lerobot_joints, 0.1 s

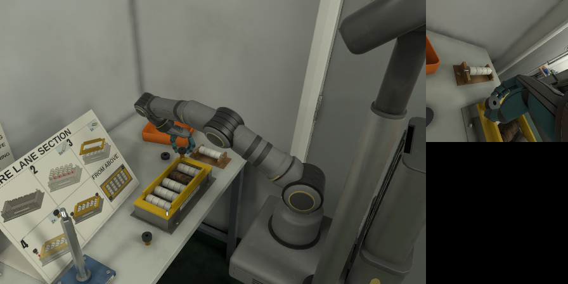R joints -11 55 -29 54 -2 102 135, 511 -97 854, 0 0 -100, -84 -54 0, 25, tips 13 20 105, 20 58 106, 5 58 105. Torso joints 448. Base. Camera -45 705 1582, 39 -72 -58, -87 -49 3
{"j1.pos": -10.7, "j2.pos": 55.5, "j3.pos": -28.7, "j4.pos": 54.4, "j5.pos": -1.9, "j6.pos": 101.5, "j7.pos": 134.7, "grip.pos": 31, "thumb_x.pos": 12.8, "thumb_y.pos": 20.1, "thumb_z.pos": 104.7, "index_x.pos": 19.7, "index_y.pos": 57.7, "index_z.pos": 105.8, "middle_x.pos": 5.5, "middle_y.pos": 58.2, "middle_z.pos": 105.1, "t1.pos": 447.6, "forward.pos": 0.0, "left.pos": 0.0, "turn_left.pos": 0.0}

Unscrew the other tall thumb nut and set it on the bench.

{"j1.pos": -15.8, "j2.pos": 48.6, "j3.pos": -28.7, "j4.pos": 66.5, "j5.pos": -9.5, "j6.pos": 89.8, "j7.pos": 123.8, "grip.pos": 12, "thumb_x.pos": 12.8, "thumb_y.pos": 23.1, "thumb_z.pos": 103.7, "index_x.pos": 19.7, "index_y.pos": 54.7, "index_z.pos": 104.8, "middle_x.pos": 5.5, "middle_y.pos": 57.1, "middle_z.pos": 105.1, "t1.pos": 447.6, "forward.pos": 0.0, "left.pos": 0.0, "turn_left.pos": 0.0}
